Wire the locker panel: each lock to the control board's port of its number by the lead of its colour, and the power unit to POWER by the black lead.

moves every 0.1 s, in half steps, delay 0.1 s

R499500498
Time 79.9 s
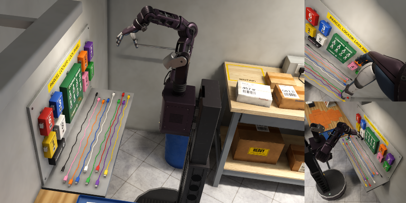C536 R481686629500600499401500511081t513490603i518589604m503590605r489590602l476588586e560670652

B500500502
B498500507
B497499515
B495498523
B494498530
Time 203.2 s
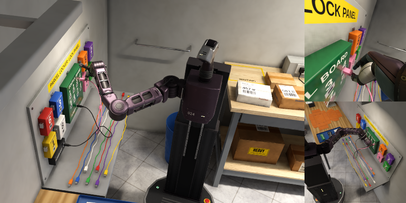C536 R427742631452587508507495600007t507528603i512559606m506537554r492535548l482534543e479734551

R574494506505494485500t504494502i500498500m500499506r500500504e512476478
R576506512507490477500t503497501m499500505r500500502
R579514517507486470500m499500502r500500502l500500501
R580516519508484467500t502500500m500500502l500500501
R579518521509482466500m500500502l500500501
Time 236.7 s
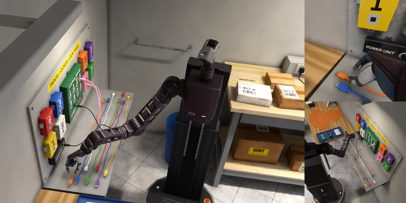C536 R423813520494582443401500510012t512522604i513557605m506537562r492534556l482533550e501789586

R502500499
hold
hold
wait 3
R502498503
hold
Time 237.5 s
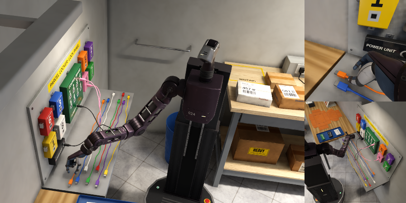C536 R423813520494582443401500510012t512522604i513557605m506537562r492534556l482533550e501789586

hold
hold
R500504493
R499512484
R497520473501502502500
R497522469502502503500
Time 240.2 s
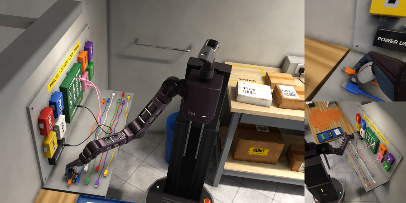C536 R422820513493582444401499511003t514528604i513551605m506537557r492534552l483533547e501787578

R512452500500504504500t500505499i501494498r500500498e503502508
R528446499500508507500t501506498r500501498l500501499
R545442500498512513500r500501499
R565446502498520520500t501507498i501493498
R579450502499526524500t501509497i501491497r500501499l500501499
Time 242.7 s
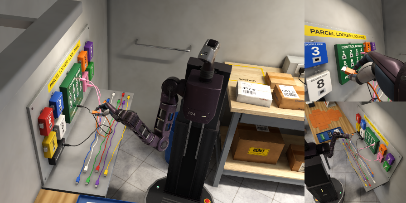C536 R447754569415553505481461590004t514527604i513551605m506538553r491536547l482535543e530792559

R474516542476524477500t501510497i502491497e474448424
R476516541476524477500t501512497i502489497m500500499r500501499e471440424
R476516541476524477500t501513496i502488496l500500499e465430428
R474516542476524477500t501514496i502486495e455426436
R474516542477524479500e448426450
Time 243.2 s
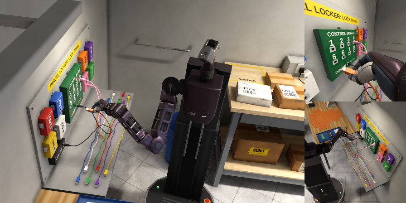C536 R440759580430571508495484599003t514528604i513551605m506538553r492536547l482535543e521776541

R472516539480522479500e442428463
R467512535485518483500e443434477
R462508526488512489500e447440486
R459504518491508494500e455448493
R460500511e464456494
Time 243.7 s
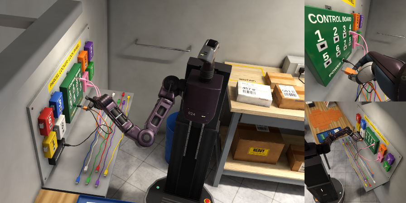C536 R431763588442582506510499600003t514528605i513551605m506538553r492536547l482535543e508759535

R466498507t501511496i502488496e473466498
R476498503t501507498i501492498e481476500
R487498501t501505498i501494498m500500501r500499501l500500501e489480497
R497498502500500500500e494484494
Rm500500502r500499501
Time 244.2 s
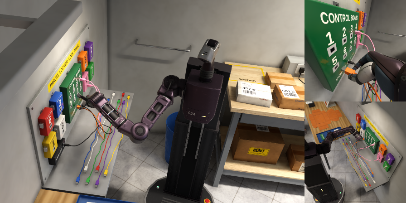C536 R424764589443582506511500599004t515527605i513551605m506538553r492536548l482535543e504753534

R503498501i500494498r500500501l500499501
hold
hold
hold
R496496500503498493500
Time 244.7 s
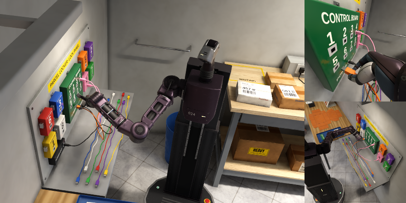C536 R424764589443582506511500599004t515527604i513551605m506538555r492536549l481534544e504752533

R488494500506498487500t500509498i501492497
R483494499508498486500i501491497m500500499r500500499l501501499e476480508
R479496501508496486500e478476507
R482498502m500500498l500501499e482478504
R488498503e486484504
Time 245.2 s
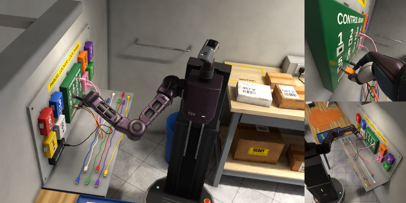C536 R420763589452587510508494599004t515527605i513550605m506538554r492536548l482535543e499748535

R491498501e489486502
R493498500e492492503
Rt502511496i502489496r500501499e493500504
Rt502513496i502487496
Rt502515495i502485495
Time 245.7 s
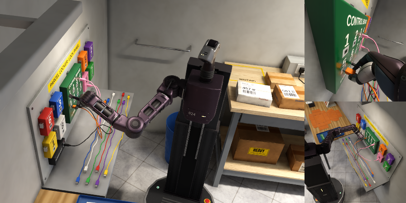C536 R418763589452587509508494599004t514528604i513551605m506538553r492536547l481535543e497746535

Rt502517494i503483493
Rt502518493i503481492
Rt503519493i504481492
Rt502522491i504478490
Rt504532483i507469482
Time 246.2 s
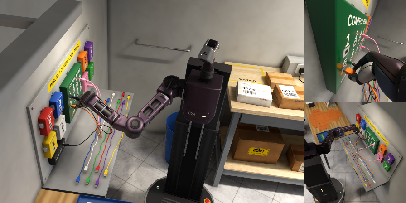C536 R418763589452587509508494599003t514528604i513550605m506538553r492536547l481535543e497746535

R498498501t505534481i508467479
R496498500t504534481i507466479
R493498500
R487500498
R482502497
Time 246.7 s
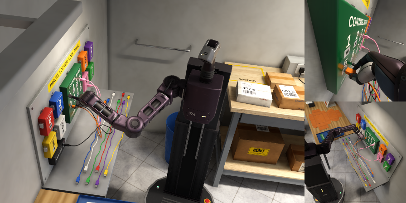C536 R417763589452587510508493599002t513530604i513550605m506538553r492536547l481535543e496746536

R476502496
R472504494
R474502493
R477504493t510531483i508465478
R480504494t508532482
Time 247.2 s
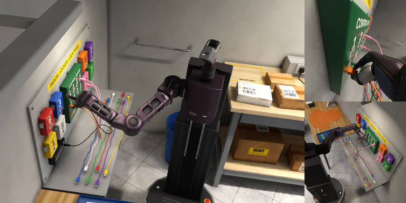C536 R414763589453588510509494599001t508532603i513553606m506538553r492536547l481535543e494745538

hold
hold
hold
hold
R491502496t506518493i504477491
R501496497t501502500i501497500
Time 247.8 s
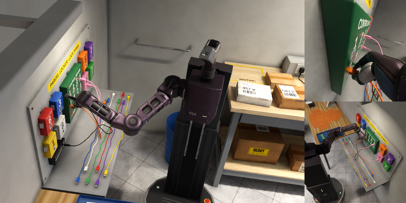C536 R414763589453587510509494599000t507533602i513554606m506538553r492536547l481535543e494745538

R517488497t500498500i499502500
R533480496t500496499i497503499
R555474494502498499500t501493500i499504499m500499502r500500501l500500501
R569470497t503492501m500500505r500498503l501498502
R569478504505498492500t504494502i500499500m500500505r500498506l501497503
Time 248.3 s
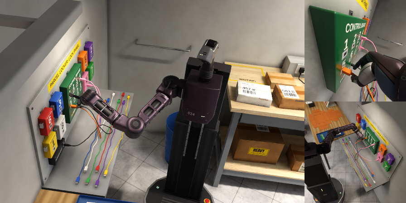C536 R423758588452587510507493599010t508526603i513560606m506537555r492536548l482535544e501745532

R563488515507494484500t504497502m499500505r500499503l500499503
R558496525511490476500m499500504r500500502l500500503e521492485
R554498534514488473500t502499500m500500502r500500502l500500502e512496493
R555500539516488469500m500500502l501499502e507500496
R557502542517488466500l500500501
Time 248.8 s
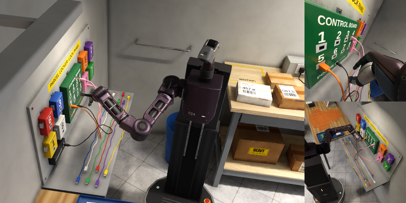C536 R438757595470594515496483598012t512522604i513557606m505537560r492534553l482533548e506744529

R554502542518486465500r500500502l500500502
R553502543518484465500m500500501
R553504543517486466500m500500501
R554506544518486468500r500499501
R553512547519484467500
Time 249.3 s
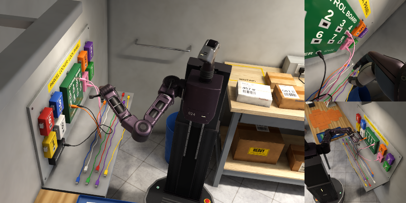C536 R453758606496596528476472593013t512522604i513557606m505537562r492534555l482533550e507746529

R550520554518482468500
R545534564517480471500
R541546573518478472500
R537558578519476474500
R537564583519474474500
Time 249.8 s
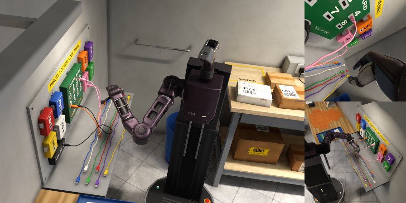C536 R464768623513589545451467581013t512522604i513557606m505537562r492533556l482533550e507755533

R537566585517474475500
R537564585517476475500e512598568
R533564583517474475500e527608582
R531562580517472475500e543606588
R522556573515472474500e547592591
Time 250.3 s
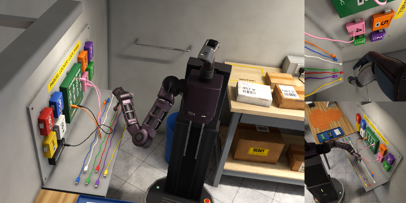C536 R473785646520576562427469561013t512522604i513557606m505537562r492533556l482533550e512780551

R513552567513472475500
R504548559511472476500
R497544552510470475500
R492538547510470475500
R489538547509470476500
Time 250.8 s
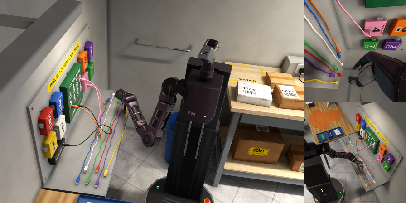C536 R473797662518564575409483537013t512522604i513557606m505537562r492533556l482533550e524796573

R485536544508472479500
R479534539509474480500
R470528531507480484500
R460524523504486488500
R447518514501492494500
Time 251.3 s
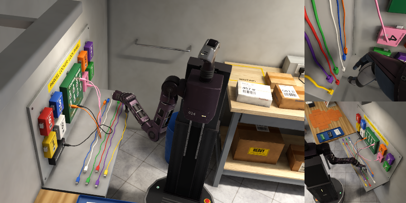C536 R466805672513556582402497518013t512522604i513557606m505537562r492533556l482533550e529800590

R440516509
R437512504
R437512504
R441512504
R446510503
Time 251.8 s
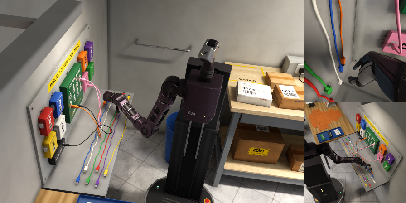C536 R450809675512556582401498516013t512522604i513557606m505537562r492533556l482533550e516796593

R458506500
R469504500e471488502
R484502501e481492500
Re491496501
R499500498
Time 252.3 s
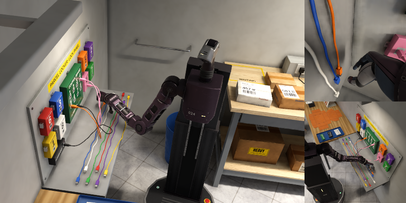C536 R443811675512556582401498516013t512522604i513557606m505537562r492533556l482533550e510794594

hold
R502498499
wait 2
R502508503
R503518508
R503528512497500499500
R503536512
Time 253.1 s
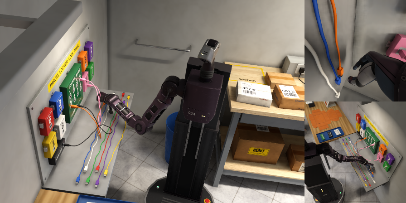C536 R443813676512556582401498516013t512522604i513557606m505537562r492533556l482533550e510794595

R504534510
R502530503
R501522502
R503514501
R503506501
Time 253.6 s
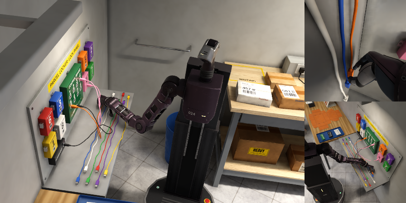C536 R443821678512557581401498516013t512522604i513557606m505537562r492533556l482533550e511794597

R502502499
Rt501500501
Rt501504501i500494500
hold
Rt502506500i501493500
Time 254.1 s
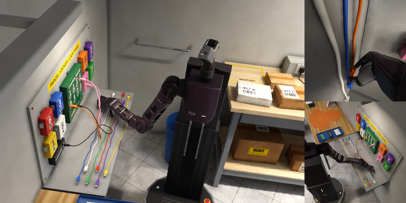C536 R443822678513557581401498516008t511524605i513553606m505537562r492533556l482533550e511794597

Rt502507500i501493500
Rt502507500i501493500
Rt502504499i500496499
Rt502511497i501489497m500500499r500500499l500500499
Rt503517495i503483494m500500497r500500497l501500498
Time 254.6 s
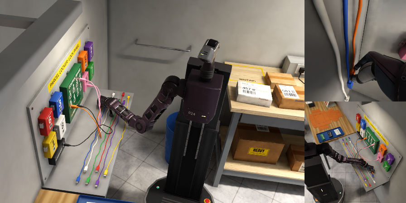C536 R443822679512557581401498516003t511527605i513549606m505537562r492533556l482533550e511794597

R502498499t503520494i503481493
R503492498m500500497r500500497l501501498
R508484497t504518494m500500497l501500498
R517476497r500500498l500500498
R526462496t507512496i494487495m500500497r500500498l500500498
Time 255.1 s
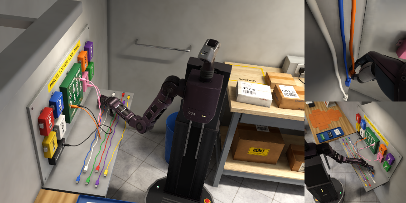C536 R444819678512557581401498516000t506533604i522545606m505537557r492533552l483533546e512795597

R541452493t508512496r500500498l500500498
R552448493i496485494m500500498r500500498
R560452494t509515496i502481493m500500498r500500498l500501498
R562454494500500500500t507517495i504480492e537512496
R562446497499498506500t505518494m500501498r499501499e539512502
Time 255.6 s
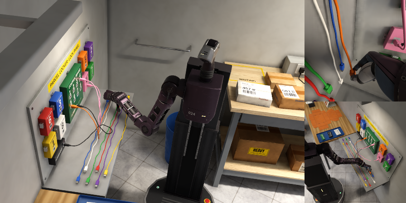C536 R457807677512557581401498516001t506528605i513547606m505537554r492533549l482534544e522798596

R558436499498496513500t504518494l500501499
R553424505499494522500
R549414510498490527500
R539416509496486531500t506518495i503484493r500501499
R528424506492484533500
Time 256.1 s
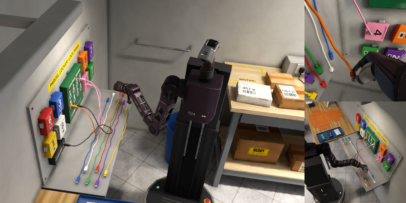C536 R469787679494560580403479508000t502529604i514544606m505538553r491534548l482535543e533800603

R513440499489482531500
R505452492486478527500e521494537
R498464489483476525500e517494534
R494468487481474526500
R492470486481474526500t515516496r500501499
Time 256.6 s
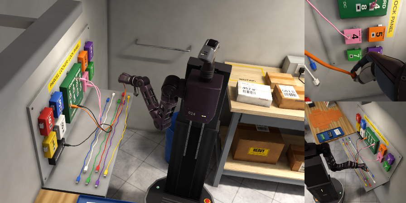C536 R469775677464565567410456495000t499531603i515542605m505538552r492535547l482535543e539799613

R493470488483474525500
R493472488482474523500
R492472486480474524500
R492472486481474526500e503494520
R492472486481474526500e496494517
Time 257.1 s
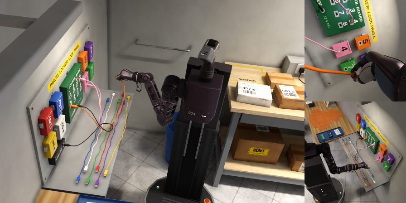C536 R466768674437563544425436485000t500531603i515543605m505538552r492536547l482535543e542797620

R492472486480474524500e494494518
R492472486481474526500e492492517
R492472486483474525500e488494515
R490474487483474525500e482494513
R490474487480474524500e479494511
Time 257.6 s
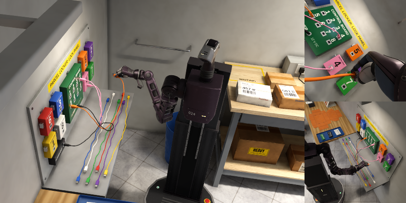C536 R463761670417552517445418483000t500531603i515543605m505538552r492536547l482535543e540795624

R490474487480474524500e473494510
R490474487483474525500
R490474487483474525500
R490474487482474523500
R490474487480474524500e485490514
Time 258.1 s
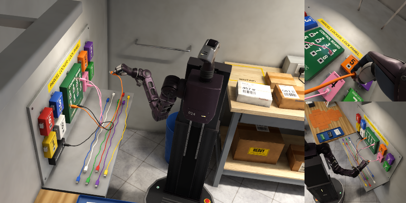C536 R459754667406533489468406488000t500531603i515543605m505538552r492536547l482535543e533794626

R489474486481474526500e491490515
R487474487481474526500t513516496e493490519
R483476487483476522500e484488519
R473476491485476521500e477482524
R456480497488476519500e467474535
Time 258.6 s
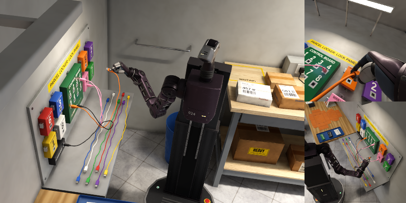C536 R455747664407509464491400499000t499531603i515543605m505538552r492536547l482535543e529790631

R441484504493480516500e459464544
R432490507499486510500e452456544
R428492509503490508500e449450543
R434494508502494503500e454454536
R447498505503498501500e461464524
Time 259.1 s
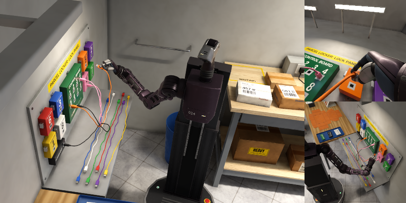C536 R437744666412499452501400501000t499531603i515542605m505538552r492536547l482535543e518780641

R462498500
R474498500
R486498500
R494498499
hold
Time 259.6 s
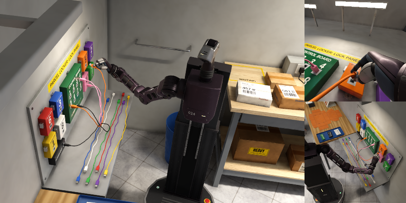C536 R431744667412500452500400500000t499531603i515542605m505538552r492536547l482535543e513776643

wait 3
R501498494
R503498493
hold
R502500496
hold
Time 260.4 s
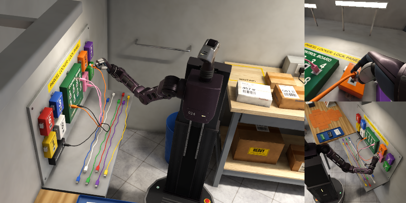C536 R431744666412500452500400500000t499531603i515542605m505538552r492536547l482535543e513776643

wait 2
Rt513514497i501489496
Ri501490496
Rt513513498
R502498496t512512498i501490496
Ri500491496
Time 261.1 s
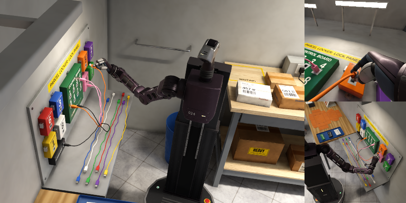C536 R431744666412500452500400500000t499531603i515542605m505538552r492536547l482535543e513776643

hold
hold
hold
hold
Rt512511498i501492497
Rr500500501
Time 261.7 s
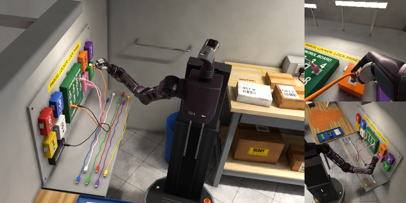C536 R431744666412500452500400500000t499530603i514543605m505538552r492536547l482535543e513776643

Rt512510498i501493497m500500501l500500501
hold
Rt510511499
Rm500499501r500500501
Rt508511498
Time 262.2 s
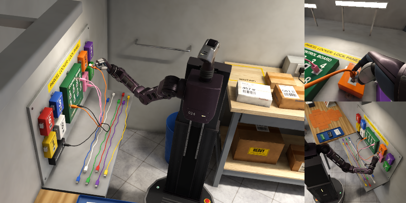C536 R431744666412500452500400500000t502528604i514544605m505538553r492536548l482535543e513776643

Ri501492498
Rm500500501l500500501
hold
hold
hold
